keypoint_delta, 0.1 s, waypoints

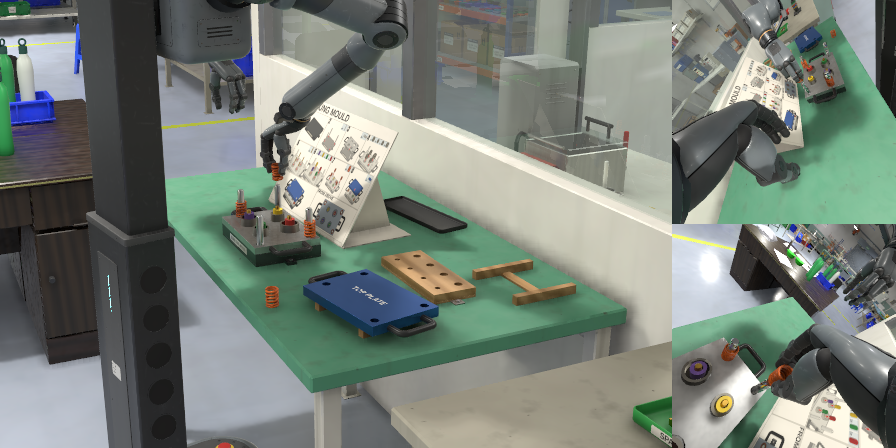R -150 669 2334, -1 100 0, -68 0 73, 19, tips 16 27 124, 25 62 125, 6 63 124, -14 43 56. L -296 575 2606, -2 100 0, -76 -1 65, 43, tips 17 -17 124, 26 -76 125, 6 -76 125, -13 -40 66. Base. Camera 828, 0 33 94, 100 1 0

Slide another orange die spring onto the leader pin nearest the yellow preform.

R500508498491499511511499490t503517496i499489496m500494497r500500500 L500500500498500503504500496t500500500i500500500m500500500r500500499 B500500500
